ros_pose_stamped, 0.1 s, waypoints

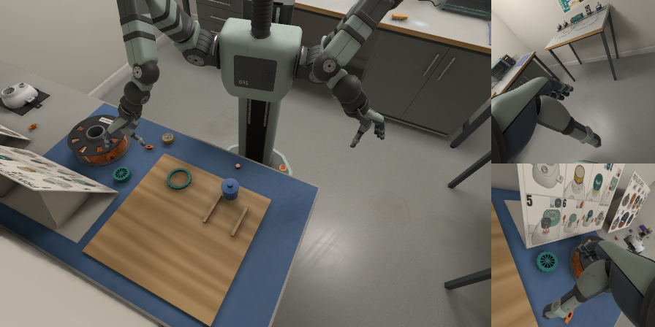R 442 -364 945, 20 14 -97, 23 -97 -10, 81, tips 13 -19 99, 18 97 100, 3 96 101, -10 97 98. L 330 379 1041, 25 16 -96, 54 -84 0, 81, tips 13 10 103, 18 -89 104, 3 -89 105, -11 -90 102. Base. Camera 900 116 1631, -57 -10 -82, -20 98 2
right_pose: {position: {x: 0.4424, y: -0.3641, z: 0.9450}, orientation: {x: -0.986, y: -0.109, z: -0.108, w: 0.061}}
right_gripper: {position: 0.0806}
right_thumb: {thumb_x: 0.0125, thumb_y: -0.0186, thumb_z: 0.0991}
right_index: {index_x: 0.0177, index_y: 0.0969, index_z: 0.0999}
right_middle: {middle_x: 0.0034, middle_y: 0.0965, middle_z: 0.1015}
right_ring: {ring_x: -0.0103, ring_y: 0.0975, ring_z: 0.0983}
left_pose: {position: {x: 0.3299, y: 0.3785, z: 1.0410}, orientation: {x: -0.949, y: -0.278, z: -0.143, w: 0.043}}
left_gripper: {position: 0.0806}
left_thumb: {thumb_x: 0.0126, thumb_y: 0.0103, thumb_z: 0.1033}
left_index: {index_x: 0.0178, index_y: -0.0890, index_z: 0.1043}
left_middle: {middle_x: 0.0033, middle_y: -0.0895, middle_z: 0.1053}
left_ring: {ring_x: -0.0106, ring_y: -0.0901, ring_z: 0.1021}
base: {forward: 0.0000, left: 0.0000, turn_left: 0.000}

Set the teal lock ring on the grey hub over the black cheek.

right_pose: {position: {x: 0.4475, y: -0.3233, z: 0.9427}, orientation: {x: -0.951, y: -0.294, z: -0.076, w: 0.061}}
right_thumb: {thumb_x: 0.0125, thumb_y: -0.0176, thumb_z: 0.0991}
right_index: {index_x: 0.0177, index_y: 0.0957, index_z: 0.0998}
right_middle: {middle_x: 0.0034, middle_y: 0.0960, middle_z: 0.1013}
right_ring: {ring_x: -0.0104, ring_y: 0.0977, ring_z: 0.0977}
left_pose: {position: {x: 0.3302, y: 0.3783, z: 1.0409}, orientation: {x: -0.949, y: -0.278, z: -0.144, w: 0.042}}
base: {forward: 0.0001, left: -0.0004, turn_left: 0.000}
